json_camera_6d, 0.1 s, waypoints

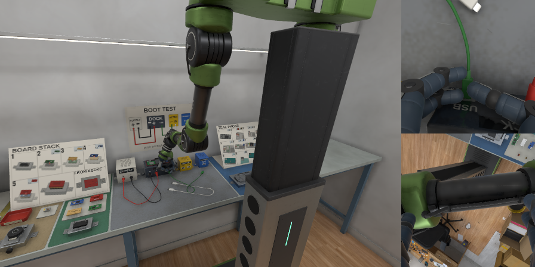R 550 -358 881, -29 96 2, 60 17 78, 126, tips 0 -75 146, 12 74 147, -12 74 147. L -201 242 1168, 11 95 29, -93 20 -30, 1, tips 0 8 129, 12 -10 144, -12 -12 132. Base. Camera 1525, 2 -94 -35
{"right": {"position": [0.550, -0.358, 0.881], "rotation": [-0.744, -0.236, 0.625, 0.602, 0.170, 0.780], "gripper": 0.126, "thumb": [0.000, -0.075, 0.146], "index": [0.012, 0.074, 0.147], "middle": [-0.012, 0.074, 0.147]}, "left": {"position": [-0.201, 0.242, 1.168], "rotation": [0.349, 0.238, -0.906, -0.930, 0.204, -0.305], "gripper": 0.001, "thumb": [0.000, 0.008, 0.129], "index": [0.012, -0.010, 0.144], "middle": [-0.012, -0.012, 0.132]}, "base": [0.000, 0.000, 0.000]}

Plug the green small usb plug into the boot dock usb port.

{"right": {"position": [0.551, -0.358, 0.881], "rotation": [-0.744, -0.234, 0.626, 0.603, 0.169, 0.780], "gripper": 0.126, "thumb": [0.000, -0.075, 0.146], "index": [0.012, 0.074, 0.147], "middle": [-0.012, 0.074, 0.147]}, "left": {"position": [-0.200, 0.242, 1.168], "rotation": [0.349, 0.240, -0.906, -0.930, 0.205, -0.304], "gripper": 0.001, "thumb": [0.000, -0.001, 0.122], "index": [0.012, -0.004, 0.141], "middle": [-0.012, -0.001, 0.125]}, "base": [0.000, 0.000, 0.001]}
